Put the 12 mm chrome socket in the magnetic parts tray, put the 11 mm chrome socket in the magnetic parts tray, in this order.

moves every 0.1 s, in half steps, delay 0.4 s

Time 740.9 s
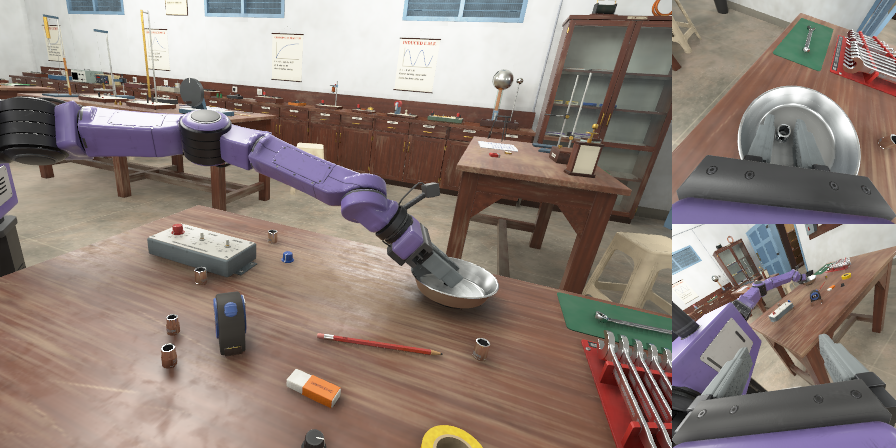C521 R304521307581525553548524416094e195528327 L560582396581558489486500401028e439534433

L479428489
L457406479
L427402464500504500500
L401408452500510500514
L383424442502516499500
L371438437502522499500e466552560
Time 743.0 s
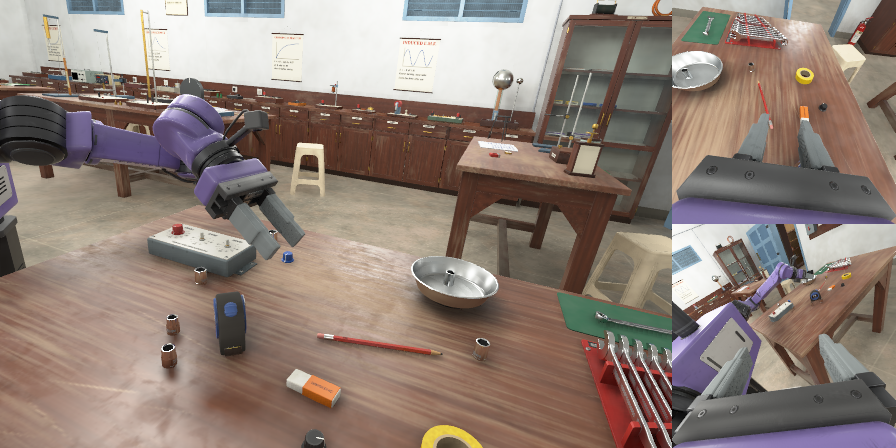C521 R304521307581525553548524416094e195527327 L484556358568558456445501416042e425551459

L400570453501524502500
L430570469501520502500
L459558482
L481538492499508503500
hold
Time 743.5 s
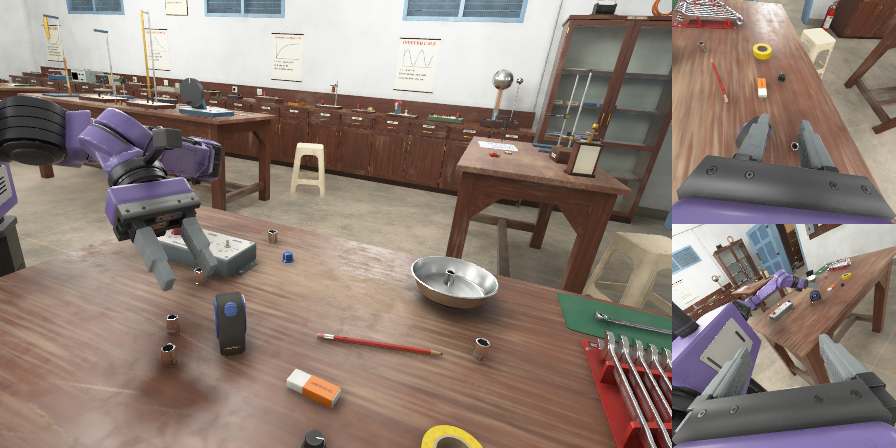C521 R304521307581525553548524416094e195527327 L461562347560559446432501426042e426550457

hold
hold
hold
hold
L505514497
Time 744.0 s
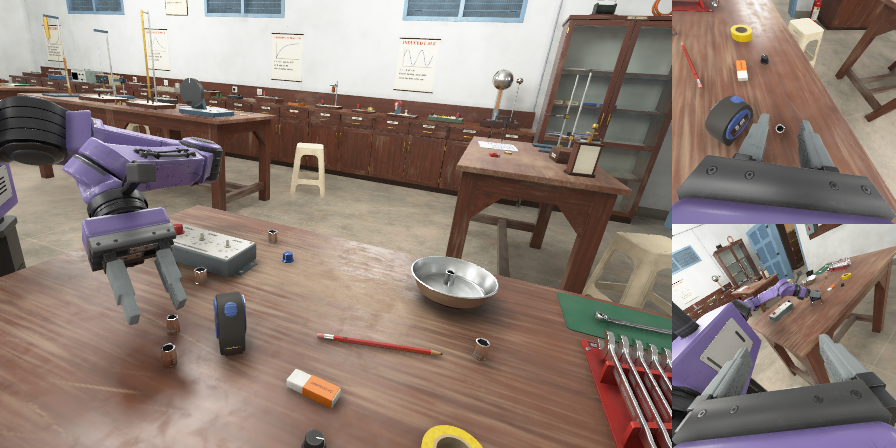C521 R304521307581525553548524416094e195527327 L452572343554560441426500433042e425551458

L509528492502502499500
L516546488
L519556484
L519556484500502500500
L514548485
L512536488
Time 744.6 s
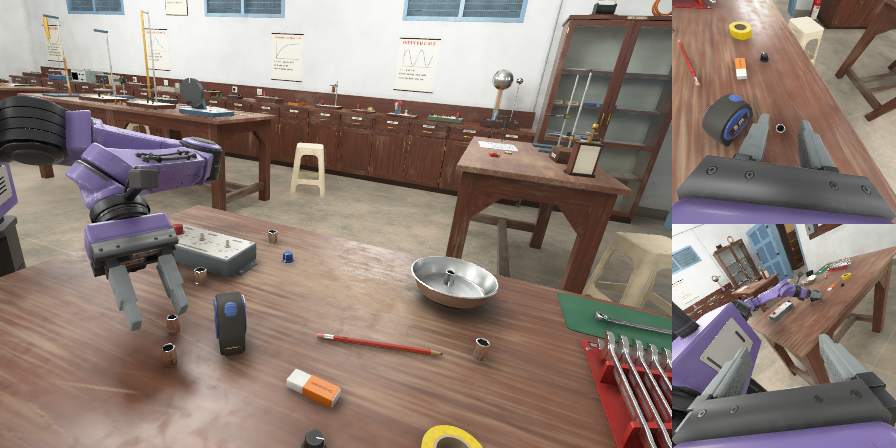C521 R304521307581525553548524416094e195527327 L452574342554560441426500433042e425551458

L507524491
L504514495
hold
hold
L500500500500500500460
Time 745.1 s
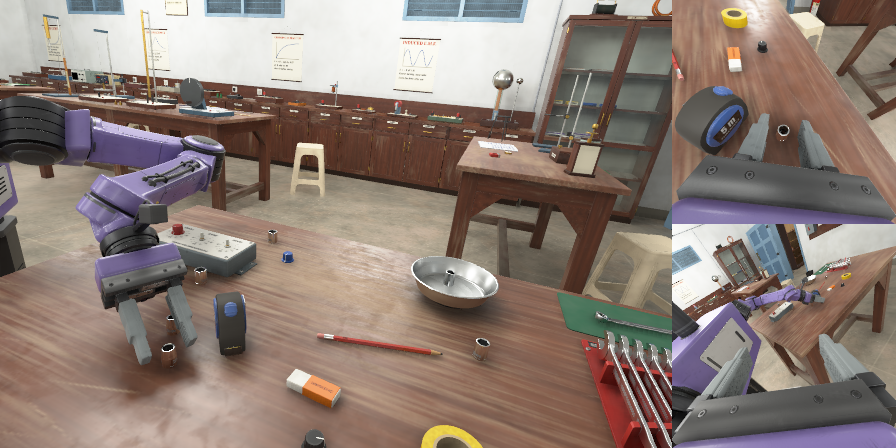C521 R304521307581525553548524416094e195527327 L456584339553560440425501434042e427550456

L500500500500500500460
L500500500500500500460
hold
hold
hold
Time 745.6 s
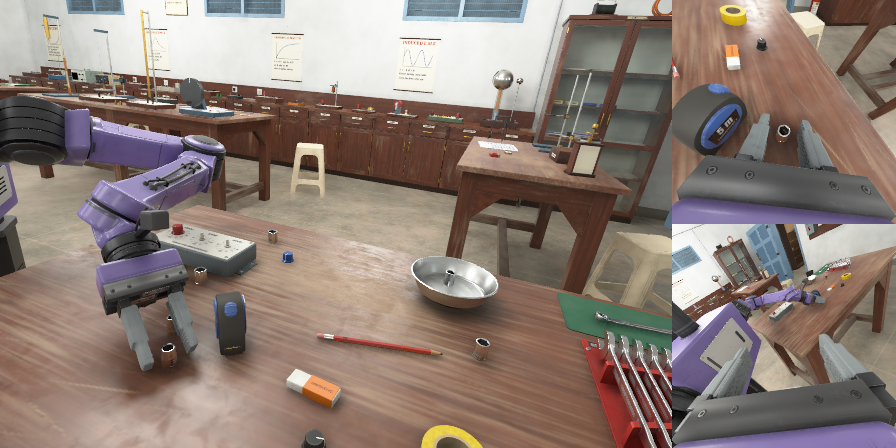C521 R304521307581525553548524416094e195527327 L456585339553560440425500434025e428550455

L500482500
L501460502
L504422502
L509392504500498500500
L530376515500494500500
L555378525500488500500
L587400541500480500500
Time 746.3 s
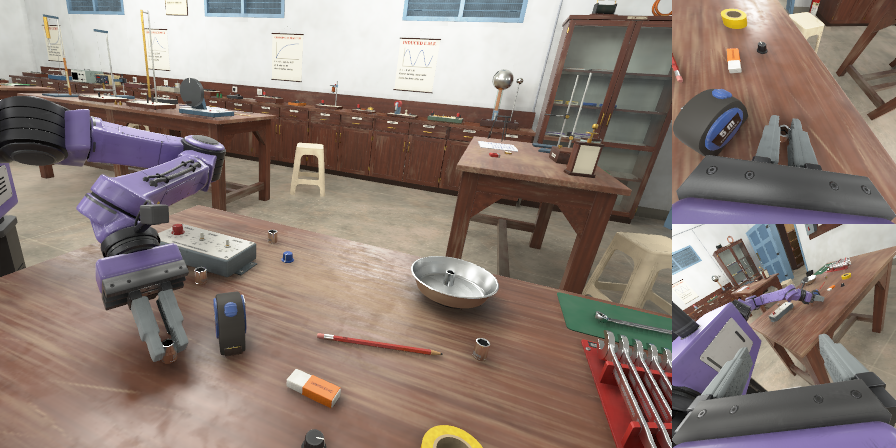C521 R304521307581525553548524416094e195527327 L456582339553560440425500434017e427550455

L612426552500476500500
L630452562500472500500
L640470566500470500500
L643484568500470500500
L643492568500470500500
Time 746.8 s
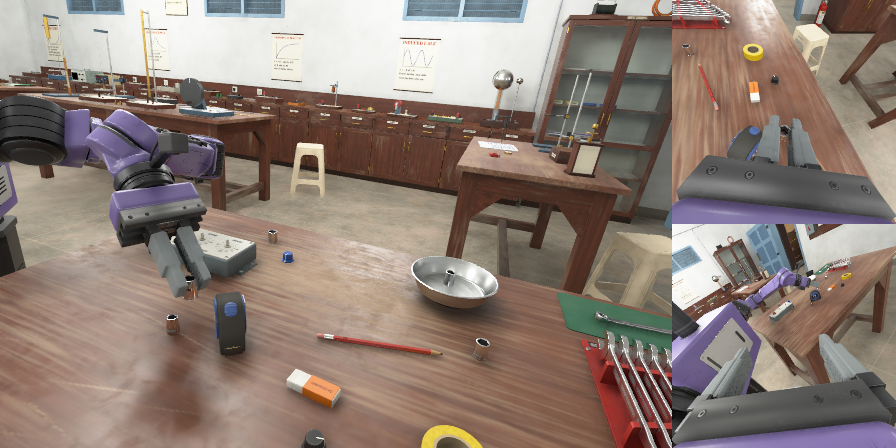C521 R304521307581525553548524416094e195527327 L465561343557560444429500429017e428549455

L643500568500470500500
L642506569499470498500
L642510569499470498500
L642514569501470497500
L642516569501470497500
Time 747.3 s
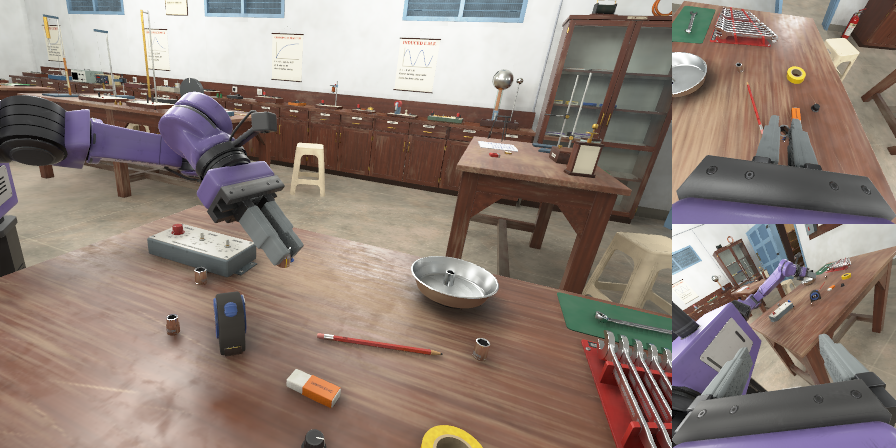C521 R304521307581525553548524416094e195527327 L492555355566561455444500417017e428549454

L642520569502468499500
L642522569500468500500
L642526569499470498500
L639532568501470497500
L634538569501470497500
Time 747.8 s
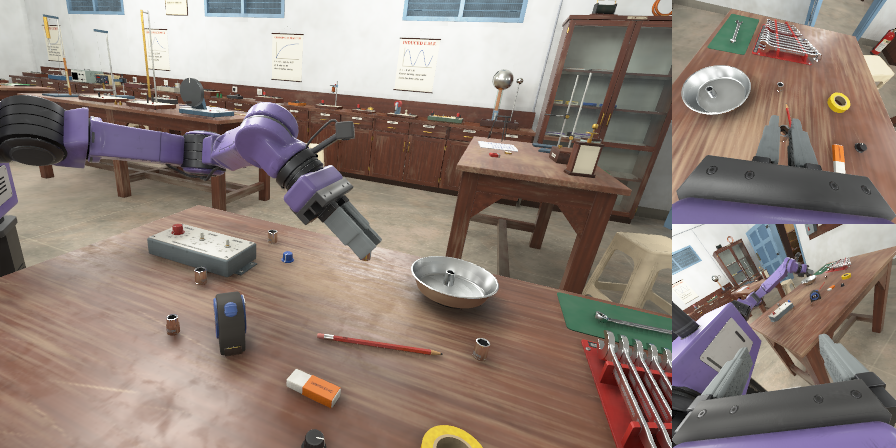C521 R304521307581525553548524416094e195527327 L519558368573561469461500408017e431546451

L621542563501474497500
L605544554501480497500
L576538538
L549532524
L526522512
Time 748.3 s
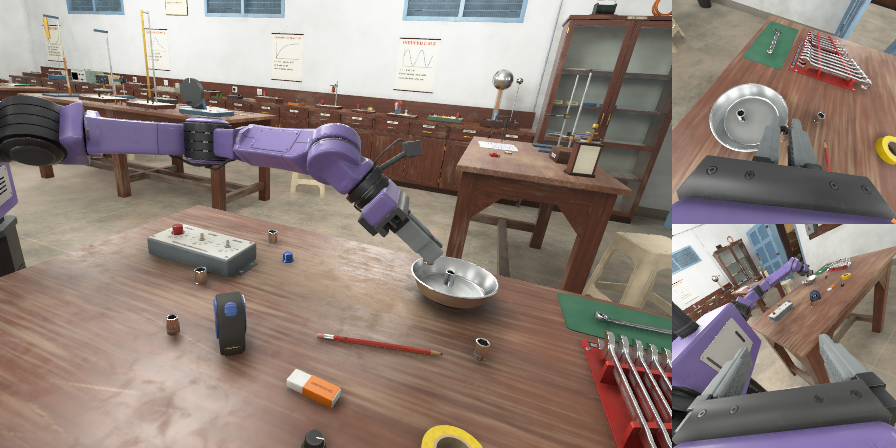C521 R304521307581525553548524416094e195527327 L546564380577561484480500402017e436537442

hold
hold
hold
hold
hold
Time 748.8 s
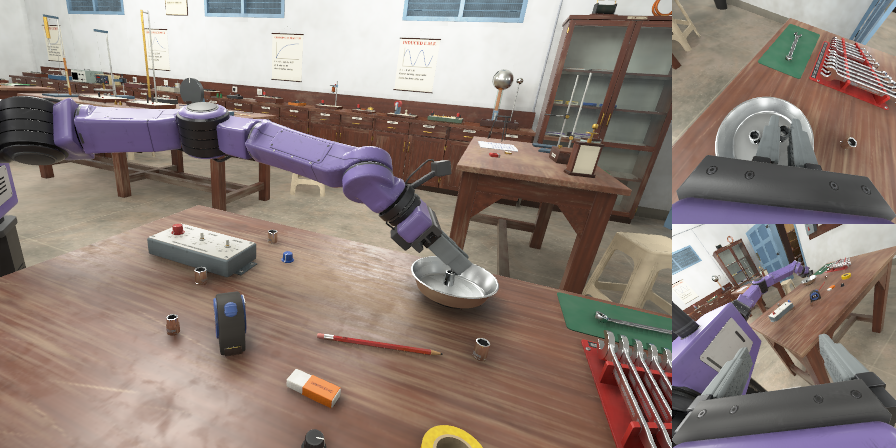C521 R304521307581525553548524416094e195527327 L558571387579561490487500401017e439530429

L502512499
L501526497
L501538497
L501544497
L501542497
L501536497
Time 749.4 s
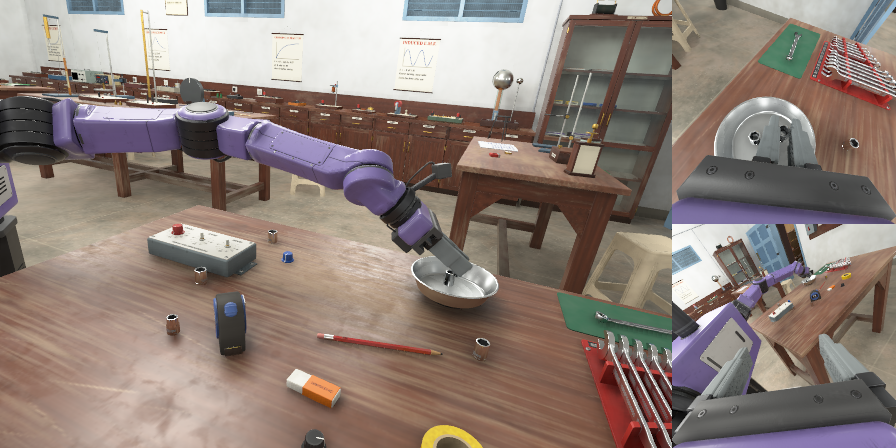C521 R304521307581525553548524416094e195527327 L558572386579560490487500401017e440530428

L499528498
L500518500
L498512501
L500504500500500500515
L500502500500500500511
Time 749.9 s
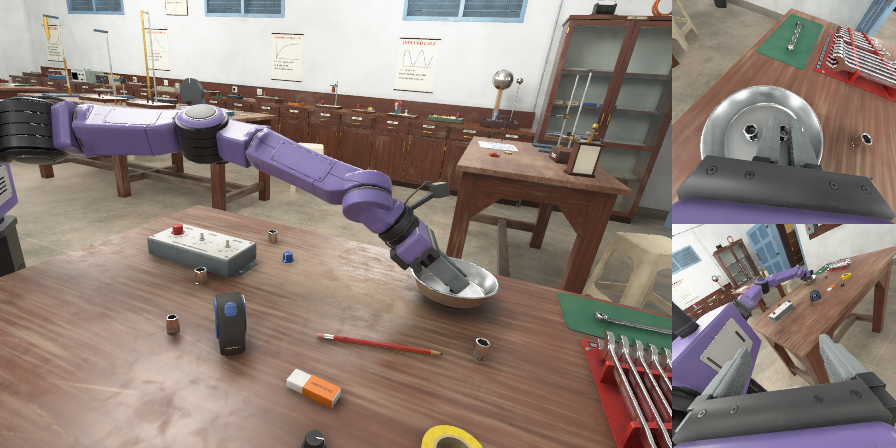C521 R304521307581525553548524416094e195527327 L559579386579560490487500401017e440531426

hold
hold
hold
hold
L497482499
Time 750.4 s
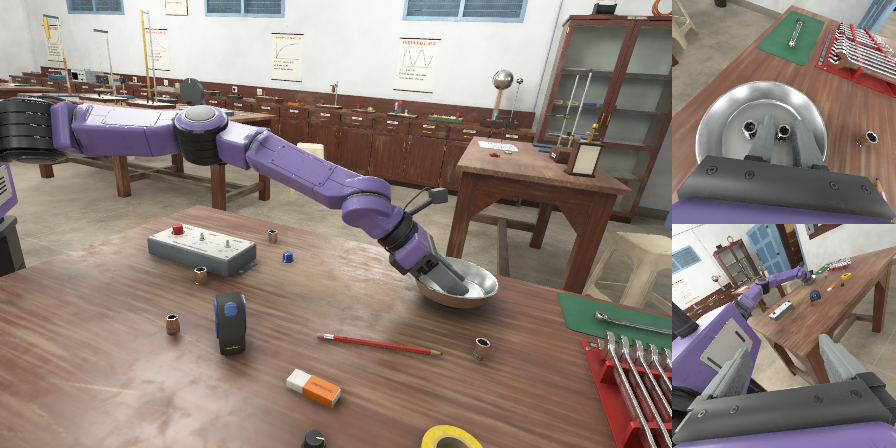C521 R304521307581525553548524416094e195527327 L559582386579560490487500401028e440532425

L493462500
L482428501
L468400505
L448384506
L431382509500500500540
L420394511499498498540
L420412511499498498540
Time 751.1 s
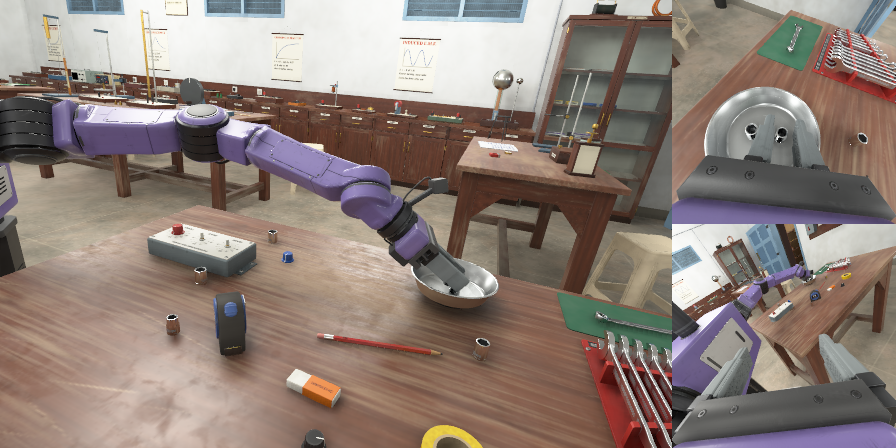C521 R304521307581525553548524416094e195527327 L558578386579561490487500401028e440531428

L432436511499498498528e479540547
L448458510
L467478508
hold
hold
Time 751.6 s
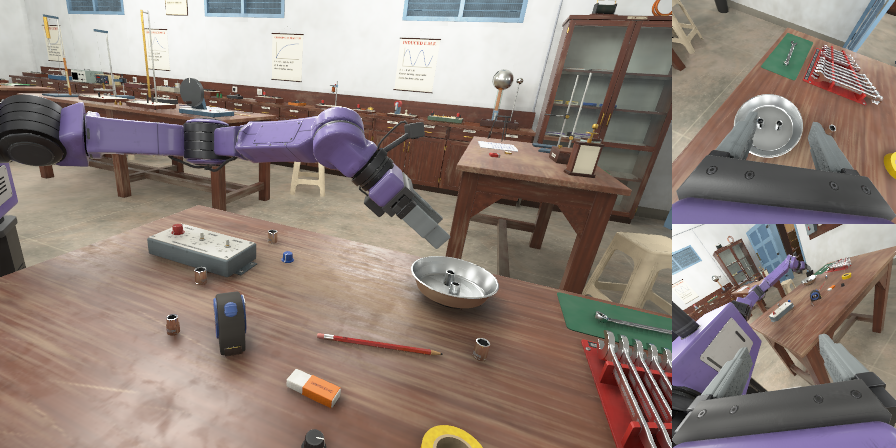C521 R304521307581525553548524416094e195527327 L544556387579560489487500401088e436538442

hold
hold
hold
hold
hold
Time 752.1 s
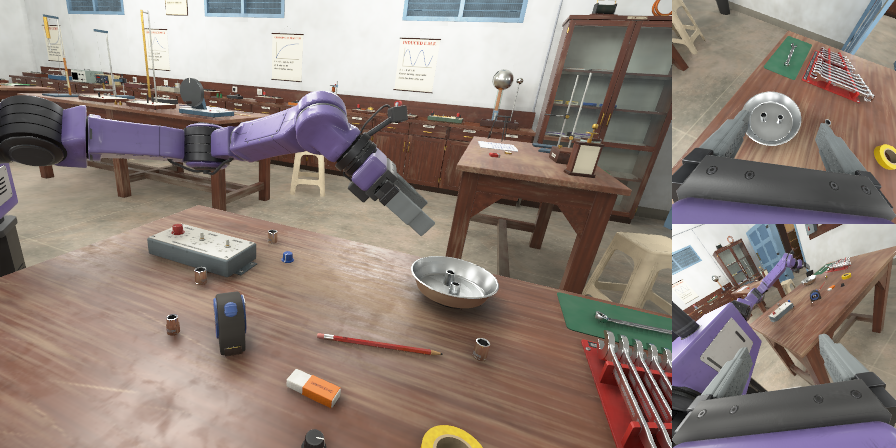C521 R304521307581525553548524416094e195528327 L539552388579560490487500401094e434541447

hold
hold
hold
hold
hold
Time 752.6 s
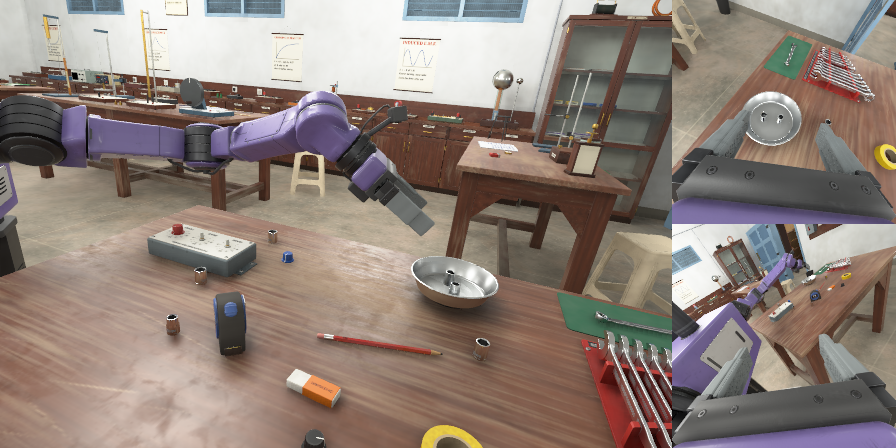C521 R304521307581525553548524416094e195528327 L539552389579560490487500401094e434541447

hold
hold
hold
hold
hold
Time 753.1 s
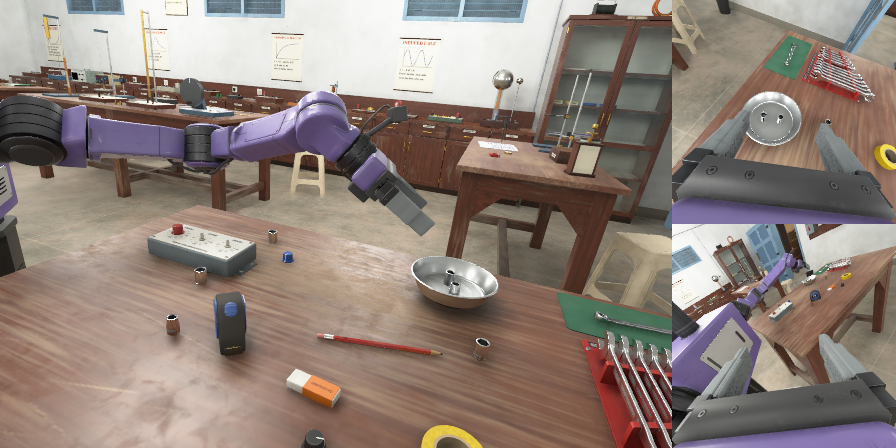C521 R304521307581525553548524416094e195528327 L539552389579560490487500401094e434541447

done
